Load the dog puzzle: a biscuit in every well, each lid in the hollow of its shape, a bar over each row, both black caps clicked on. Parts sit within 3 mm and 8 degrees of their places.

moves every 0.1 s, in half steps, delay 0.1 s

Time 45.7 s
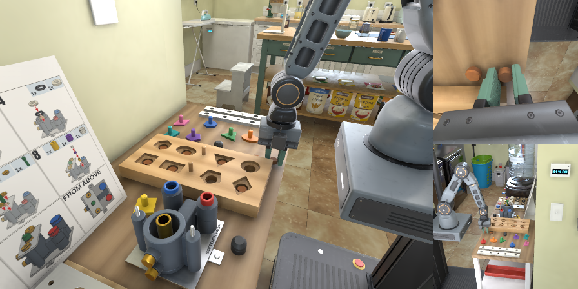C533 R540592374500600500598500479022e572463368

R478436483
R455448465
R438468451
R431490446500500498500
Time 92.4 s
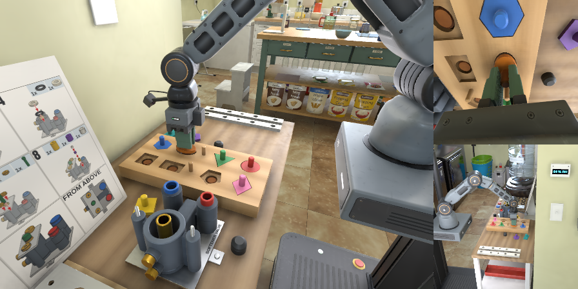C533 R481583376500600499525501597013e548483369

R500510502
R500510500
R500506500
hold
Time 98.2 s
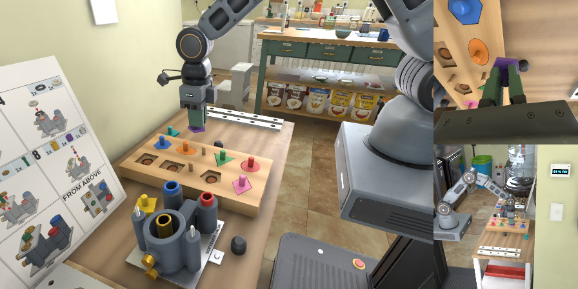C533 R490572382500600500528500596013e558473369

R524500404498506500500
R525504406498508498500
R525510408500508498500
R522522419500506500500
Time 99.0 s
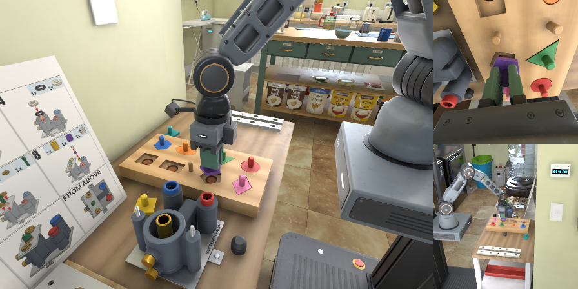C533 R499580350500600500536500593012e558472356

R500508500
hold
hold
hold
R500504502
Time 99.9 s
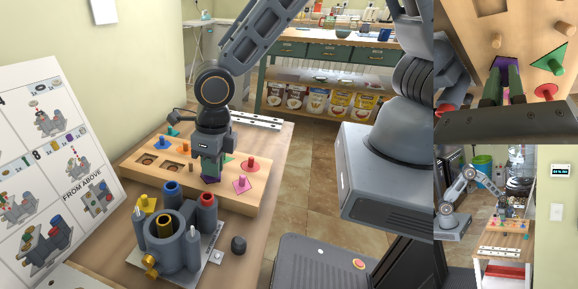C533 R499584350500600500536500593012e557473356

R500508500
R500504500
R500502500
hold
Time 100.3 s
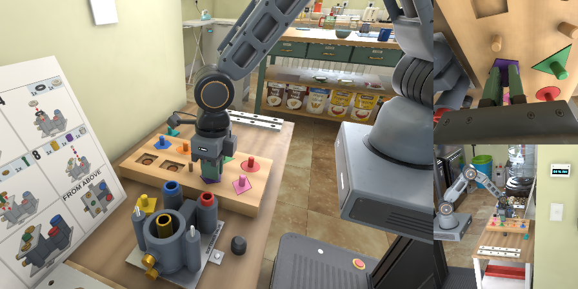C533 R499585350500600500536500593012e556474356

hold
R500500500500500500513
hold
hold
hold
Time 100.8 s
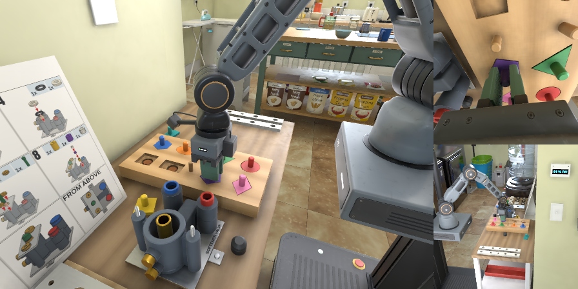C533 R499585350500600500536500593024e556474356

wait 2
R500498500
R500488500
R498472500500498500500
R489450495500490500500
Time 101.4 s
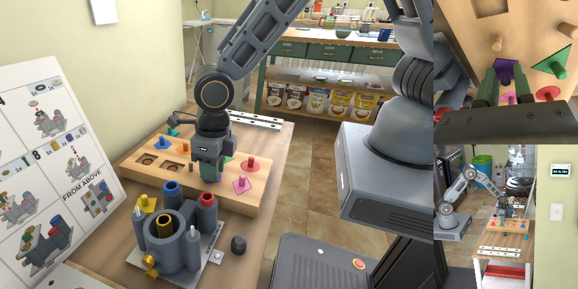C533 R499583350500600500536500593025e558473356

R474436489500482500500
R449444478500476500500
R426464469500472500500
R411484463498470498500
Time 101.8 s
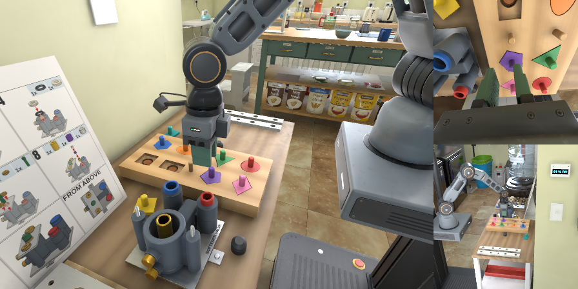C533 R489571345500600500519500598025e557473355

R409498461498470500500
R411514463500470500500
R417528464500470502500
R438544473498474502500
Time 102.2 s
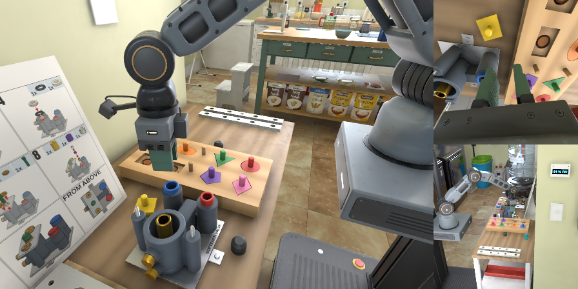C533 R469573337501600500497500600025e544488350

R462552485498480502500
R483542494500488502500
R496530499500492500500
R500514500
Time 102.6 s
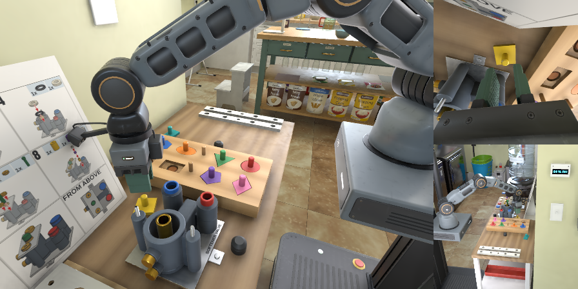C533 R464581335501600500486500599025e539497349

hold
hold
hold
R500514500
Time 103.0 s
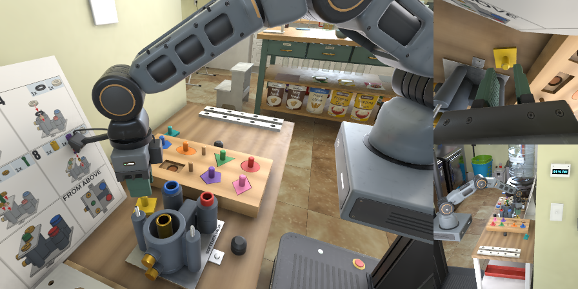C533 R464582335500600499485501599025e539497349

R500526500
R500538500
R500540500
R502534500
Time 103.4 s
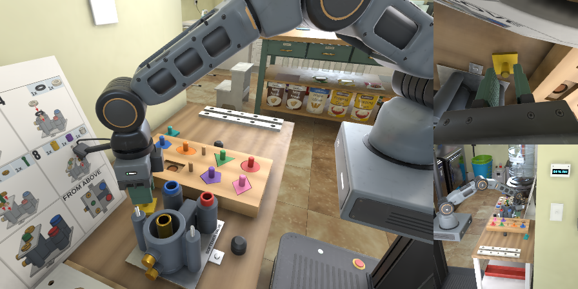C533 R464589335501600499485501599025e537501349

R500518500500502502500
R502508500
hold
R500500500
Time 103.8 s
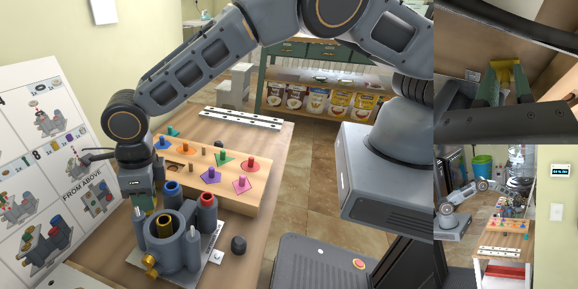C533 R464592335500600500486500599025e537502349

hold
hold
hold
R500500500500500500474
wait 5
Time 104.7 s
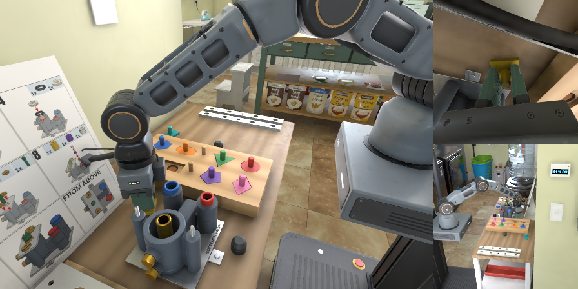C533 R464592335500600500486500599013e537502349

hold
hold
R500494500
R500482500
R497464510500506500500
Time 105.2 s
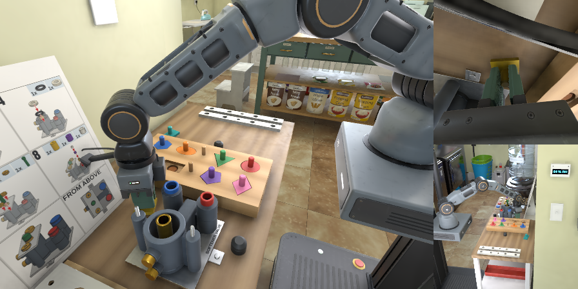C533 R464590335500600500486500599013e537501349

R494446529500516500500
R490444552500524500500
R485454574500526500500
R483466589500528500500
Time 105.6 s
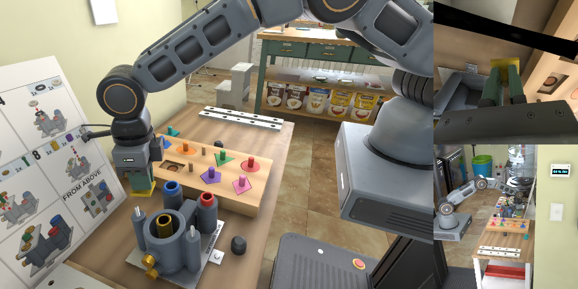C533 R462580345500600500502500600013e539496354

R482474595500528500500
R484490583500526500500
R488514566500522500500
R491526543502516500500
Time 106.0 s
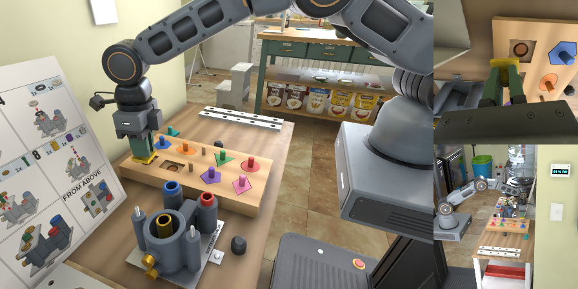C533 R459577362500600499519501598013e538498363

R497526523502510500500
R499516506500506500500
R500508500
hold
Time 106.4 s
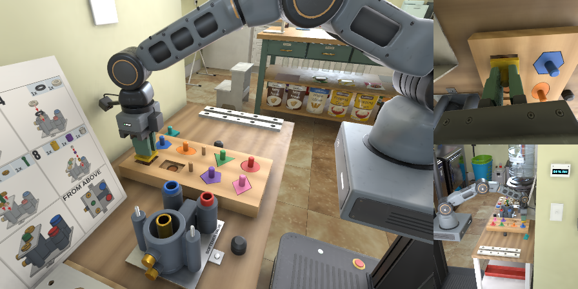C533 R458581366500600500526500596013e536501364

hold
hold
R500504498
R500508498
R500510500500500502500
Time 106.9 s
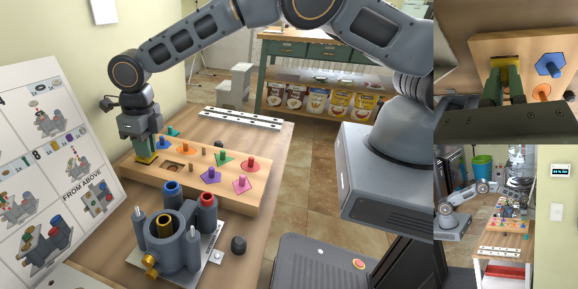C533 R458582366500600500526500597013e536501364

R500510500
R500510500
R500510500
R500506500
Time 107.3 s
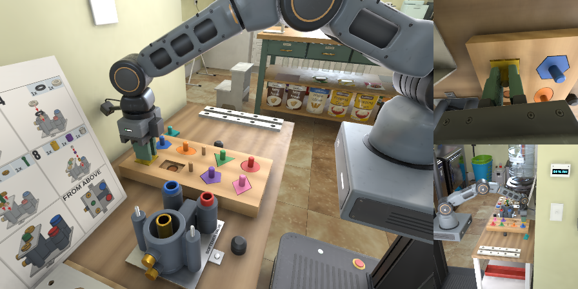C533 R458585366499600500526501597013e536502364

hold
hold
R500500500500500500513
hold
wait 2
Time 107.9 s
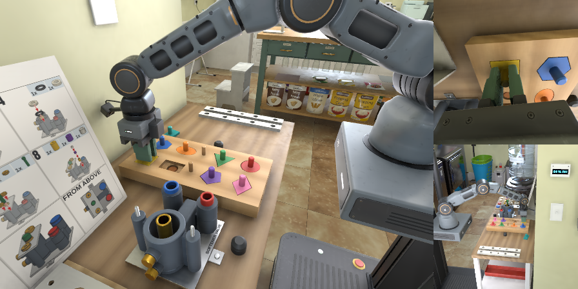C533 R458585366499600500526501597023e536502364

hold
hold
R500498500
R500486500
R500470502500498500500
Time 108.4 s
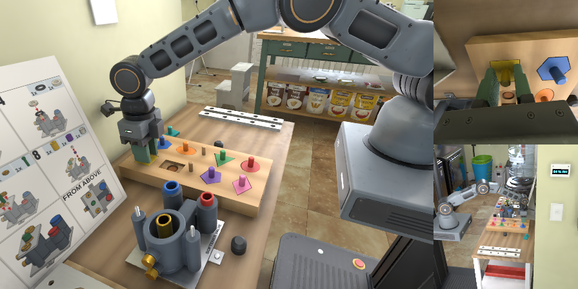C533 R458584366499600500526501597026e536501364

R502448514500494500500
R504434532500488500500
R510450563500482500500
R516478593500478498500
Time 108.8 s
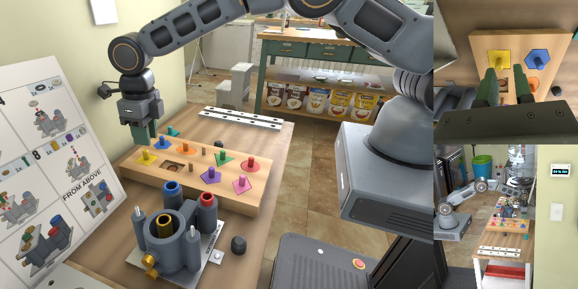C533 R460572376499600500515501599026e539495367

R515498607502476498500
R516504609502476500500
R517510605500476500500
R517516601500476500500
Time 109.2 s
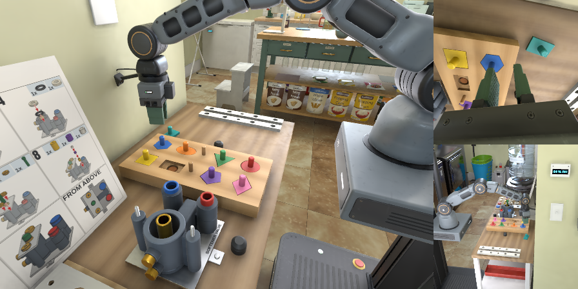C533 R463573399500600499497501600026e541496378

R512530583502478500500
R509540557502482500500
R505538528500490500500
R501528510500496500500
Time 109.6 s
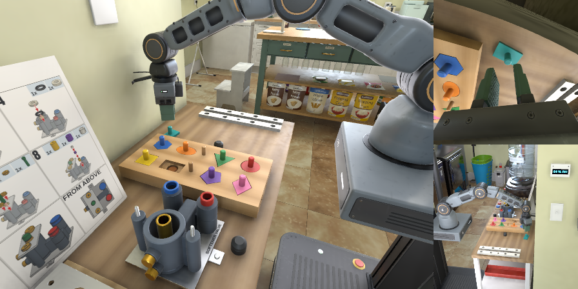C533 R465581409500600500486500599026e540501384

R500514502
hold
hold
hold
R500512500
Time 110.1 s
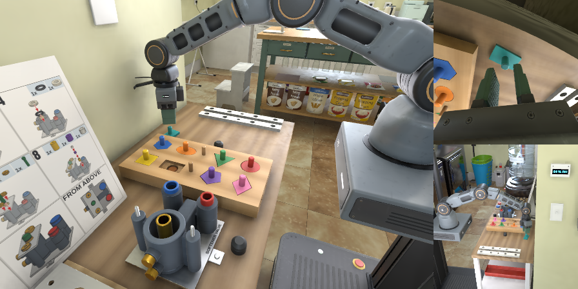C533 R465582409500600500486500599026e540502385

R500526500
R500536498
R500538498
R500532500
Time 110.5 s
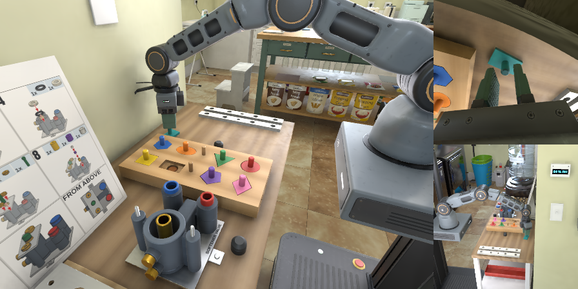C533 R465588409500600500486500599026e538506385

R500520500
R502510500
hold
hold
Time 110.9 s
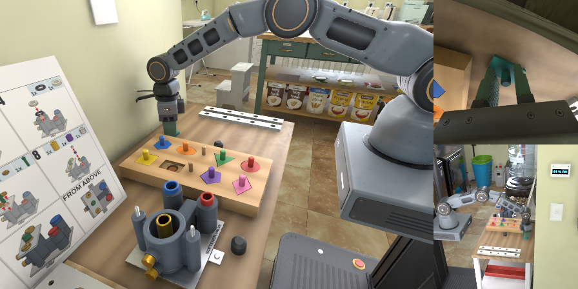C533 R465592409500600500486500599026e538507385

hold
R500500500502500500474
hold
R500500500500500500500
hold
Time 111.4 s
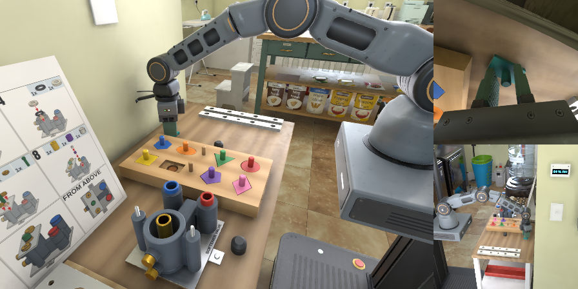C533 R465592409500600501486499599024e538507385

hold
hold
hold
hold
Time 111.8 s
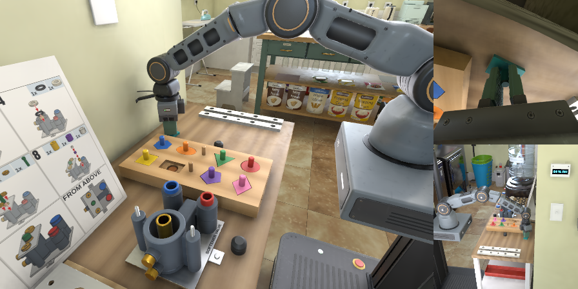C533 R465592409500600501486499599013e538507385

R500494500
R500482500
R500468498500508500500
R501458494500522500500
R502450488500532500500
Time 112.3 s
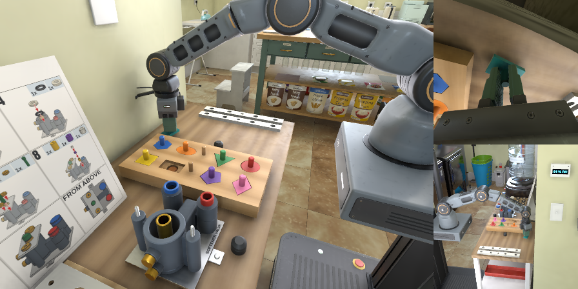C533 R465586409500600501494499600013e539503384

R503448477500534500500
R506452465500536500500
R508462455500538500500
R510470448498538500500
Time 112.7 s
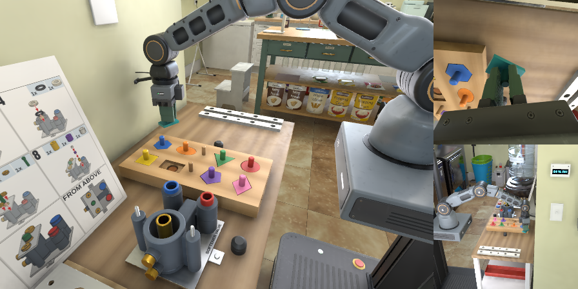C533 R466577403500600501517499598013e542495380

R511478442498536500500
R513486440500536498500
R511490440500538498500
R511494440498538500500
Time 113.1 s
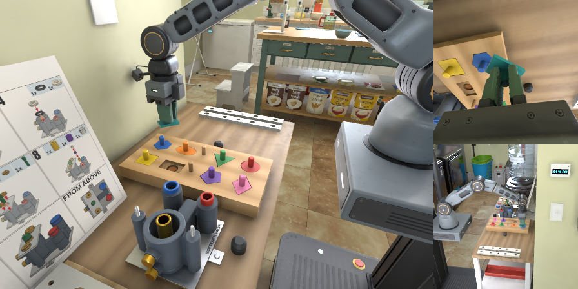C533 R469572389500600501547499588013e544489374

R513498440498538500500
R512500438500536500500
R512500438500538500500
R512500438500538500500
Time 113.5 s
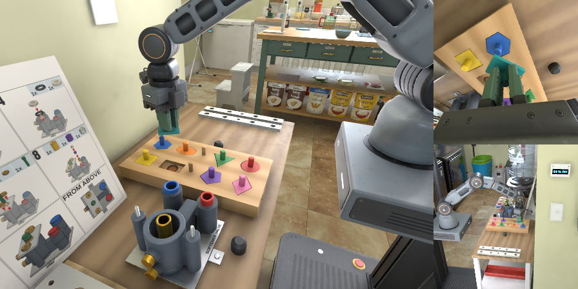C533 R471572377500600500567500574013e546485368

R513504440500538500500
R511512442498536500500
R511520446498536500500
R509528457500534500500
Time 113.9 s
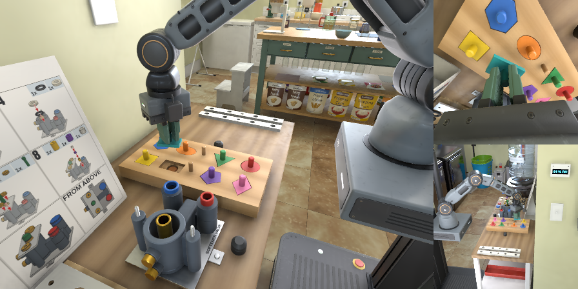C533 R474574364500600500586500552013e547483362

R504534471500530500500
R502532484500522500500
R501524494500512500500
R502514500500506500500
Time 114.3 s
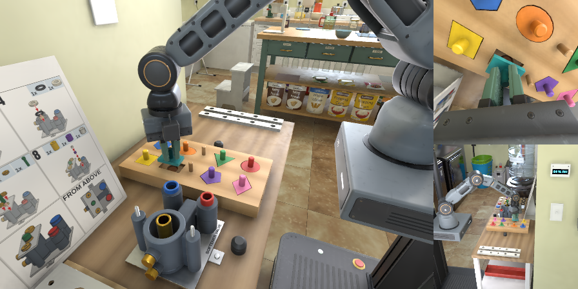C533 R475580359500600500594500534013e545486360

hold
hold
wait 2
R500500500
R500504500498500500500
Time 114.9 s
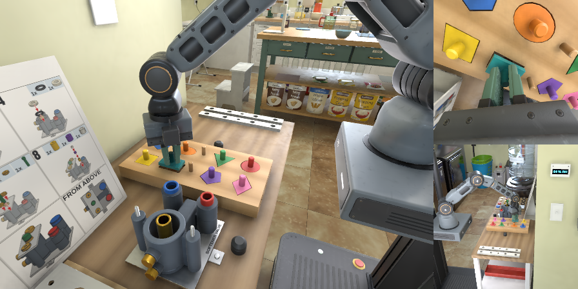C533 R475582359500600500595500532013e545486360

R500508500
R500510500
R500510500
R500510500
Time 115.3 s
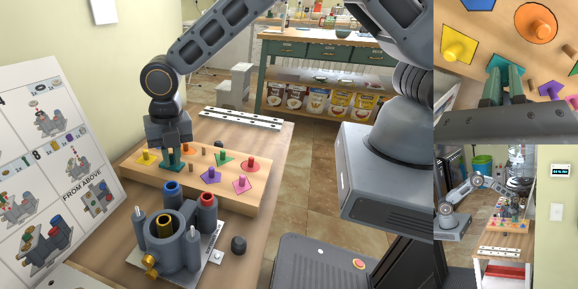C533 R475584359500600499595500532013e544487360

R500510500
hold
hold
hold
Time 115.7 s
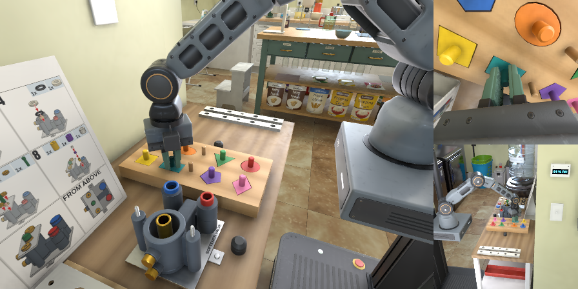C533 R475585359500600499595500532013e544487360

R500500500500500500526
hold
hold
hold
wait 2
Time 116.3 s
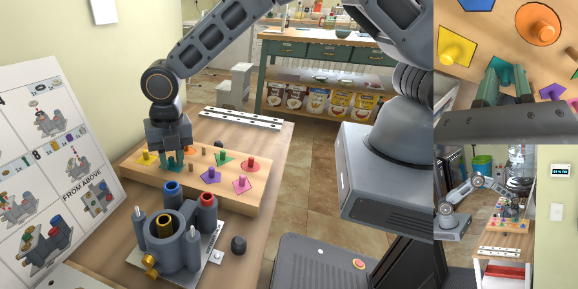C533 R475585359500600499595500532035e544487360

hold
hold
R500492500
R500480500
R505464509500496500500
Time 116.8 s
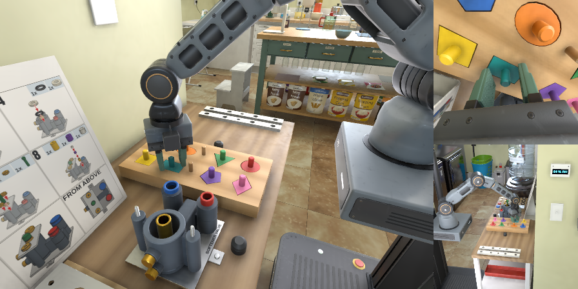C533 R475584359500600499595500532039e545486360

R513446525500488500500
R526446547500482500500
R541468569500480500500
R549490587500478498500
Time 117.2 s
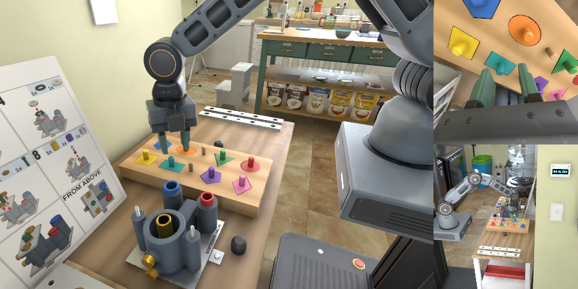C533 R480574368500600499590500543039e551479365

R552500592500476500500
R554502592500476500500
R554502592502476500500
R552502590502476500500
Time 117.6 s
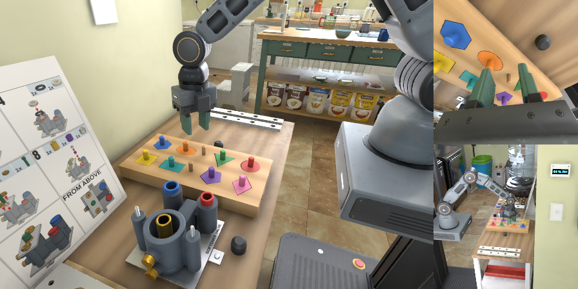C533 R492574388500600499581501559039e558474373

R554502592502476498500
R554502592500476498500
R552502590500476500500
R552502590502478500500
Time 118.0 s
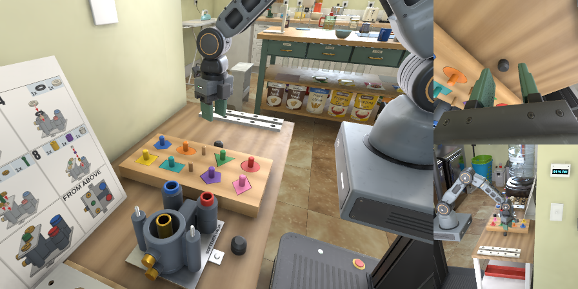C533 R503574408500600499569501573039e563472382

R553502590502478500500
R554502592500476500500
R554502592500476500500
R552504592502476500500
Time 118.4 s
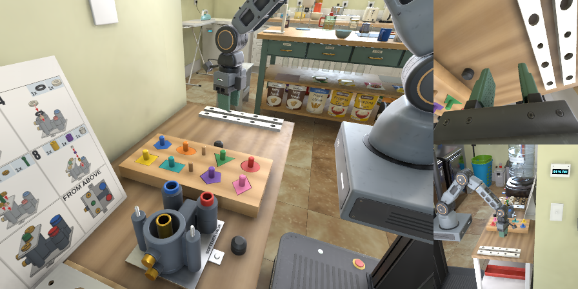C533 R513575426500600499557501582039e568472391

R551508588502476500500
R546518579502478498500
R533534558502482498500
R518540534500486500500
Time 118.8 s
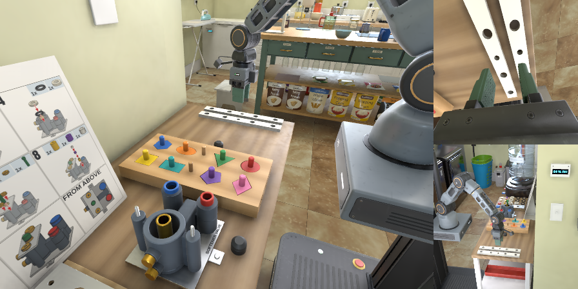C533 R524578443500600500542500591039e570475399

R508534515500492500500
R502520504
hold
hold
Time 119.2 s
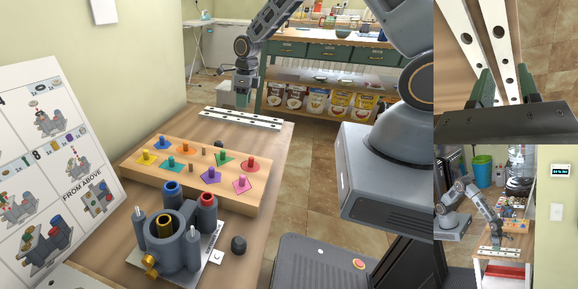C533 R526584447500600500537500593039e569478402

hold
R500514498
R500530498
R500544500
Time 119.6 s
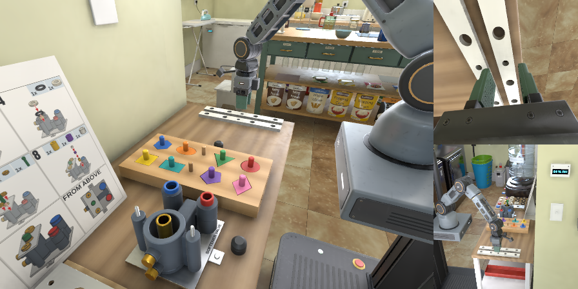C533 R525587446500600500538500593039e568479403

R500546500
R502536500
R500522500
R500510500
